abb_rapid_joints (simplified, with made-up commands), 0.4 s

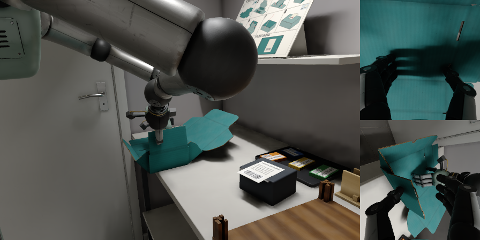R joints 54 39 -88 116 -28 -25 65, 435 71 940, 24 70 -67, 21 63 75, 70, tips 0 -45 144, 23 43 147, 0 43 147, -23 43 147. L joints 69 35 -100 79 -64 -13 35, 526 223 799, 0 -1 -100, 13 99 -1, 100, tips 0 59 146, 23 -58 146, 0 -59 146, -23 -58 146. Torso joints 833. Base. Camera 113 -671 1186, 47 84 -26, 86 -50 -6
T_ROB_R: MoveAbsJ [54.0,38.6,-87.9,116.2,-28.2,-24.6,64.8], v10, fine, tool0;
T_ROB_R: g_MoveTo 69.7;
T_ROB_R: Set_thumb [0.0,-44.7,144.5];
T_ROB_R: Set_index [23.0,42.7,146.6];
T_ROB_R: Set_middle [0.0,42.7,146.6];
T_ROB_R: Set_ring [-23.0,42.7,146.6];
T_ROB_L: MoveAbsJ [68.6,34.8,-100.1,79.4,-64.4,-12.9,35.4], v10, fine, tool0;
T_ROB_L: g_MoveTo 100.1;
T_ROB_L: Set_thumb [0.0,59.2,145.5];
T_ROB_L: Set_index [23.0,-58.5,146.2];
T_ROB_L: Set_middle [0.0,-58.7,146.3];
T_ROB_L: Set_ring [-23.0,-58.4,146.3];
Set_torso [833.1];
Set_base [0.0,0.0,0.0];

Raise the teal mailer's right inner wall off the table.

T_ROB_R: MoveAbsJ [57.9,26.4,-88.8,103.3,-33.4,-14.9,61.2], v200, fine, tool0;
T_ROB_R: g_MoveTo 68.3;
T_ROB_R: Set_thumb [0.0,-42.7,145.5];
T_ROB_R: Set_index [23.0,42.1,147.4];
T_ROB_R: Set_middle [0.0,42.1,147.4];
T_ROB_R: Set_ring [-23.0,42.1,147.4];
T_ROB_L: MoveAbsJ [68.0,32.9,-101.2,77.9,-64.8,-14.8,36.5], v20, fine, tool0;
T_ROB_L: g_MoveTo 98.8;
T_ROB_L: Set_thumb [0.0,58.9,145.7];
T_ROB_L: Set_index [23.0,-57.0,146.6];
T_ROB_L: Set_middle [0.0,-57.2,146.7];
T_ROB_L: Set_ring [-23.0,-57.3,146.5];
